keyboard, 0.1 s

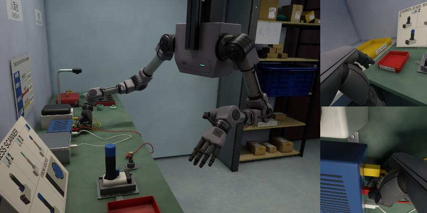R -468 528 1350, -26 19 -95, 15 98 15, 4, tips 11 37 124, 21 55 126, 5 57 126, -12 43 56, -28 41 51. L 152 430 844, -45 88 -13, 33 30 89, 96, tips 15 12 123, 26 -105 124, 5 -106 125, -16 -106 122, -40 -102 103. Base. Camera 569, 1 27 96, 100 -3 0

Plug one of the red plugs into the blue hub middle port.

R> d2 f1 w2 x4
